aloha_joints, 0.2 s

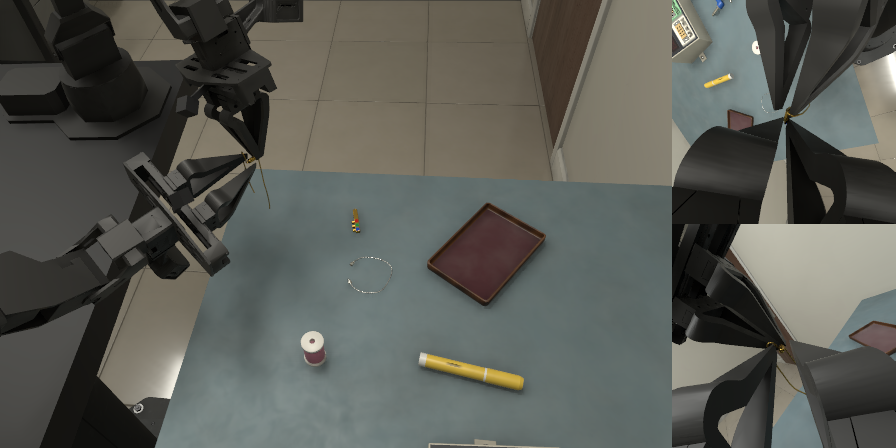R joints 66 38 84 33 -39 172, 399 119 210, 70 72 4, 68 -65 -33, 14. L joints 44 12 83 -4 67 90, 414 141 222, 27 -17 -95, -66 68 -31, 4. Camera 556 -312 633, -9 63 -77, 100 6 -7
[0.776, 0.210, 1.447, -0.067, 1.168, 1.570, 0.06, 1.153, 0.658, 1.470, 0.580, -0.684, 2.995, 0.21]

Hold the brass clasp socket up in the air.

[0.776, 0.209, 1.447, -0.067, 1.168, 1.570, 0.01, 1.153, 0.658, 1.477, 0.583, -0.687, 2.993, 0.60]
